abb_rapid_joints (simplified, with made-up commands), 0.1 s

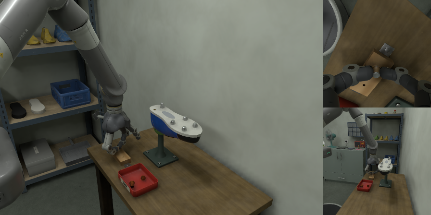R joints -30 46 -7 107 3 32 -21, 533 212 28, 0 0 -100, 88 47 0, 9, tips 0 -18 157, 30 118 163, 0 14 160, -30 117 163. Torso joints 747. Camera 128 -648 644, 54 73 -41, 81 -59 0
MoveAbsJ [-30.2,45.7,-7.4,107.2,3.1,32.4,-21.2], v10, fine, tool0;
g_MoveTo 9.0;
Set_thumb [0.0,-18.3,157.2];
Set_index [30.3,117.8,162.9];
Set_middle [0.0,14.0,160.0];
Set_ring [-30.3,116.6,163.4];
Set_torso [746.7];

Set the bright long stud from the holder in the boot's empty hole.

MoveAbsJ [-29.8,43.5,-7.0,107.7,1.1,34.3,-23.7], v100, fine, tool0;
g_MoveTo 0.0;
Set_thumb [0.0,-0.4,147.1];
Set_index [30.3,109.6,169.0];
Set_middle [0.0,-15.0,140.9];
Set_ring [-30.3,108.8,168.8];
